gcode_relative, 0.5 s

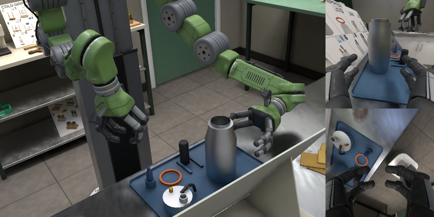R 504 -159 135, 1 17 -99, -78 -62 -11, 30, tips 18 -27 131, 18 19 131, -18 19 131, -18 -19 131. L 615 118 79, 21 -97 -13, -98 -21 0, 104, tips 18 60 147, 18 -60 147, -18 -60 147, -18 60 147. Base. Camera 1205 -391 638, -78 38 -50, 48 87 -9

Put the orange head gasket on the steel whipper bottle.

T1 G91 G1 X39.5 Y62.9 Z-17.0 A2.7 B6.9 C-1.8 S16.3
T1 M100 (thumb) 0.0 8.8 0.1
T2 G91 G1 X0.3 Y-1.6 Z-10.9 A0.0 B0.0 C0.0 S104.2
